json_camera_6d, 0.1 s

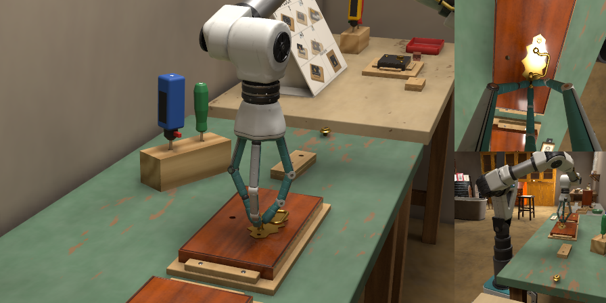R 51 110 1255, -1 94 34, 75 23 -62, 7, tips 0 -8 199, 10 6 199, -9 6 199. Base. Camera 1428, 1 -94 -33
{"arm": {"position": [0.051, 0.110, 1.255], "rotation": [0.662, -0.247, 0.707, 0.749, 0.226, -0.623], "gripper": 0.007, "thumb": [0.000, -0.008, 0.199], "index": [0.010, 0.006, 0.199], "middle": [-0.009, 0.006, 0.199]}, "base": [0.000, 0.000, 0.000]}

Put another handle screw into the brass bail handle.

{"arm": {"position": [0.051, 0.111, 1.256], "rotation": [0.662, -0.246, 0.708, 0.748, 0.172, -0.640], "gripper": 0.000, "thumb": [0.000, -0.006, 0.199], "index": [0.006, 0.004, 0.198], "middle": [-0.004, 0.004, 0.198]}, "base": [0.000, 0.000, 0.000]}
